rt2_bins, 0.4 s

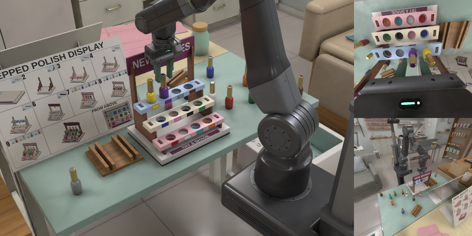R 531 12 226, 8 -2 -100, 12 99 -1, 33. Base. Camera -408 765 921, 62 -53 -58, -67 -74 -3

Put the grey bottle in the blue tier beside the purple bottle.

0 126 148 159 128 126 128 178 128 128 128
